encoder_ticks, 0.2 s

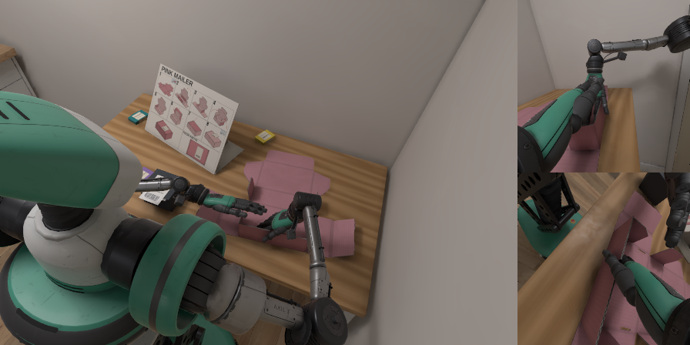R joints 14 56 -22 103 69 -83 -65, 382 -327 26, 1 -37 -93, 5 93 -37, 33, tips 57 103 75, 27 144 97, -1 158 95, -17 145 97, -40 123 85. L joints 35 25 -67 98 93 -32 -23, 319 -166 89, -33 -61 -72, -47 77 -44, 29, tips 55 -104 75, 27 -143 97, 4 -153 102, -17 -145 97, -40 -123 86. Torso joints 357. Base. Camera -160 -376 937, 64 20 -74, 37 -93 6
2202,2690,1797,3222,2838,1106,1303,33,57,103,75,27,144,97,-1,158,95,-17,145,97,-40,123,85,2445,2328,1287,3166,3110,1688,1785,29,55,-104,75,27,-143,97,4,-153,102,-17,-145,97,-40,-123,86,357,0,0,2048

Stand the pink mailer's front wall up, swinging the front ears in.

2232,2673,1759,3207,2798,1075,1318,17,45,107,75,27,143,97,13,142,113,-17,144,98,-40,122,86,2483,2301,1313,3094,3179,1652,1847,29,55,-104,74,27,-143,97,4,-153,102,-17,-145,98,-40,-123,85,356,0,0,2048
